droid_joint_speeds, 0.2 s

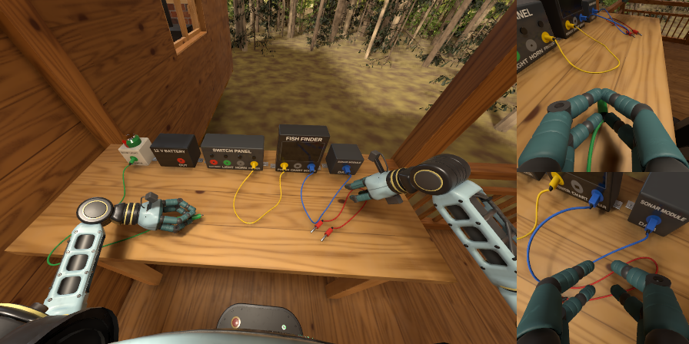R joints 10 55 -5 123 61 -83 94, 478 -278 119, 44 24 -86, 47 -88 0, 20, tips 19 -18 131, 19 18 131, -19 18 131, -19 -18 131. L joints -19 25 25 116 90 -88 19, 377 245 67, 30 -82 -49, -94 -35 1, 0, tips 19 3 131, 19 -7 132, -19 -8 131, -19 10 132. Torso joints 707. Base. Camera 130 6 566, 67 5 -74, 8 -100 0

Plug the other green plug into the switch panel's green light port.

[0.00, 0.00, 0.00, 0.00, 0.00, 0.00, 0.00, 0.82, 0.000, 0.000, 0.000, 0.000, 0.000, 0.000, 0.000, 0.000, 0.000, 0.000, 0.000, 0.000, 0.26, 0.02, -0.42, 0.44, -0.79, 0.41, 1.06, 1.00, 0.000, -0.006, -0.006, 0.000, 0.010, -0.010, 0.000, 0.016, -0.010, 0.000, -0.011, -0.010, 0.000, 0.000, 0.000, 0.00]
